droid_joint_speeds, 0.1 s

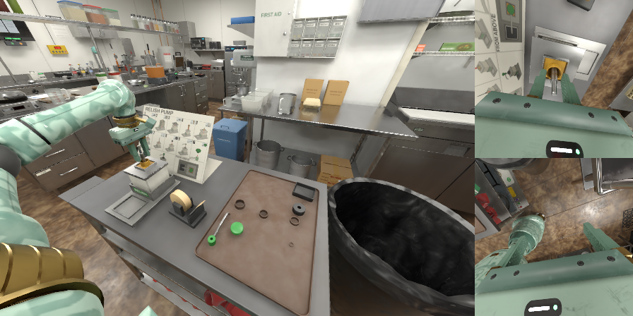R joints 19 137 -10 110 163 -93 35, 355 -446 298, 0 0 -100, 0 -100 0, 110. L joints 123 89 -102 86 134 -126 -42, 393 600 179, 1 0 -100, -99 -11 -1, 30. Torso joints 292. Base. Head 31 34. Camera 160 46 496, 71 43 -56, 52 -85 0

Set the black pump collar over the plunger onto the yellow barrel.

[-0.01, 0.00, 0.01, 0.00, 0.00, 0.00, 0.00, 0.00, 0.13, -0.12, 0.18, -0.12, 0.36, -0.54, 0.35, 0.73, 0.000, 0.000, 0.000, 0.00, 0.00, 0.00]
